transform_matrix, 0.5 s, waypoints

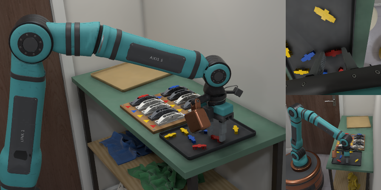R 690 -215 26, 0 0 -100, 20 -98 0, 43. Camera -30 -1305 761, 36 84 -40, 90 -43 -9
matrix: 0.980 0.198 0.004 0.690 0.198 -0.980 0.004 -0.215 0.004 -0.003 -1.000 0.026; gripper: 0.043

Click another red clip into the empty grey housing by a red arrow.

matrix: 0.898 0.439 0.000 0.701 0.439 -0.898 0.000 -0.162 0.000 0.000 -1.000 0.086; gripper: 0.033
